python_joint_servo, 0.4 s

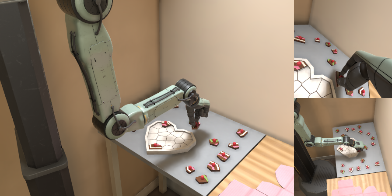R joints -13 -1 95 8 -59 -14, 551 152 892, 0 -1 -100, 91 42 0, 1, tips 19 42 149, 22 69 150, 8 54 76, -13 51 67. Torso joints 823. Camera -115 -803 1719, 35 78 -52, 90 -43 -4
arm.servo_j([-0.226, -0.010, 1.665, 0.140, -1.022, -0.245])
arm.gripper.move(0.001)
arm.move_thumb(0.019, 0.042, 0.149)
arm.move_index(0.022, 0.069, 0.150)
arm.move_middle(0.008, 0.054, 0.076)
arm.move_ring(-0.013, 0.051, 0.067)
torso.move(0.823)

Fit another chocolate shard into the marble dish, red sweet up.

arm.servo_j([-0.108, -0.025, 1.672, 0.468, -1.194, -0.854])
arm.gripper.move(0.000)
arm.move_thumb(0.021, 0.051, 0.146)
arm.move_index(0.023, 0.058, 0.147)
